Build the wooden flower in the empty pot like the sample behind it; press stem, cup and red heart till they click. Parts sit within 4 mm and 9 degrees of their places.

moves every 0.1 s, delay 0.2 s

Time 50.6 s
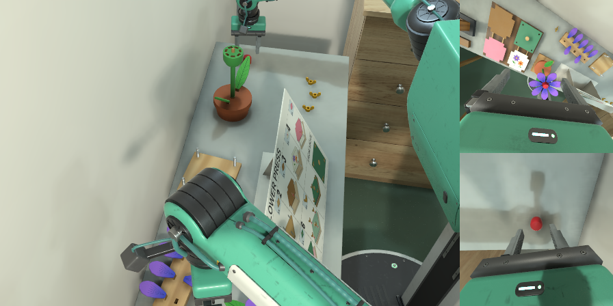C550 R515774591500600500400500502056e588666565 L494673329501600500488500599110e565630269

R500517498501500501500
R501512499
R501506499
hold
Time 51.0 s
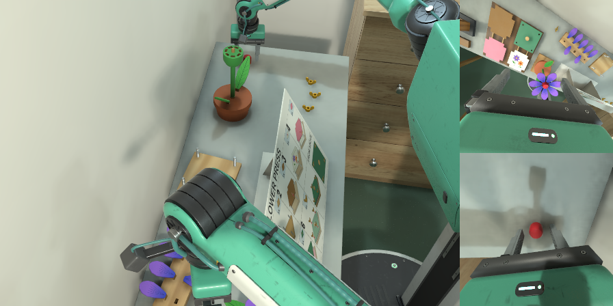C550 R515782590500600501400500501056e585668564 L494673329501600500488500599110e565630269

hold
R501499499500500500460
R501499499500500500460
R501499499500500500460
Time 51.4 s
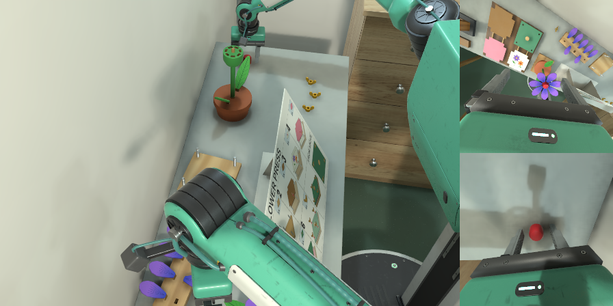C550 R515783590500600501400500501056e584669563 L495673329501600500488500599110e565630269

R501498500500500500471
hold
hold
hold
